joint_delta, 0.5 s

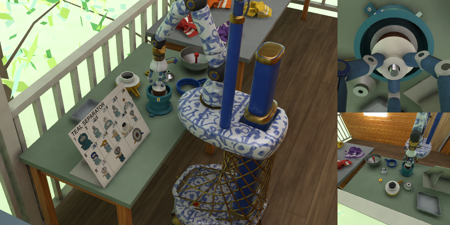R joints -3 17 -3 132 2 31 -113, 390 -4 904, 0 0 -100, -35 94 0, 29, tips 0 -22 146, 19 11 146, -20 12 146. Torso joints 543. Base. Camera -616 1555 2242, 40 -66 -64, -85 -52 1

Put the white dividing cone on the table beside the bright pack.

R513435495459492606489485t500514494i481489490m519489490 B500500500
